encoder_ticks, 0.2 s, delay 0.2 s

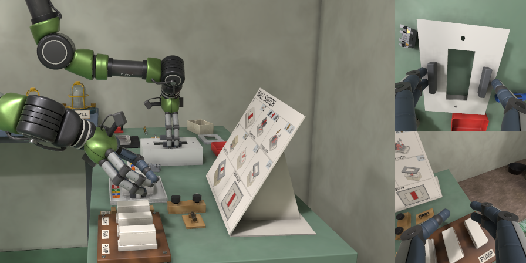R joints 12 -5 90 62 -59 35, 600 -219 143, 82 0 -57, 0 -100 0, 37, tips 0 -28 145, 12 27 146, -12 26 146. L joints 19 11 75 140 88 94, 483 435 72, 1 1 -100, -36 93 0, 119, tips 0 68 146, 12 -68 147, -12 -67 147. Torso joints 823. Base. Camera 887 -1170 468, -19 96 -22, 98 20 2
2181,1990,3074,2758,1381,2443,37,0,-28,145,12,27,146,-12,26,146,2264,2174,2907,3640,3049,3119,119,0,68,146,12,-68,147,-12,-67,147,823,0,0,2048

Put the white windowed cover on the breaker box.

2181,1990,3074,2758,1381,2444,38,0,-28,145,12,27,146,-12,27,146,2264,2174,2906,3640,3049,3119,106,0,60,146,12,-61,147,-12,-64,147,823,0,0,2048
